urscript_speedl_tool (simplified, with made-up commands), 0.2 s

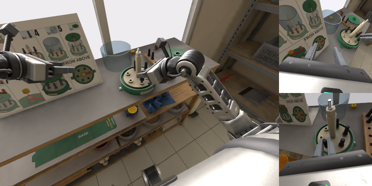R 11 320 381, -62 60 51, 64 0 77, 13. L -266 259 344, 38 57 72, 89 0 -46, 52. Base. Head -23 49. Camera 415, 0 76 65, 100 0 0

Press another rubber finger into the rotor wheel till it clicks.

right: speedl(in_tool([-0.009, 0.002, 0.010, 0.02, 0.00, -0.01]), a=5)
right: rq_move(255)
left: speedl(in_tool([0.000, 0.000, 0.000, 0.00, 0.00, 0.00]), a=5)
left: rq_move(135)
set_base([0.000, 0.000, 0.00])
set_head([0.00, 0.00])
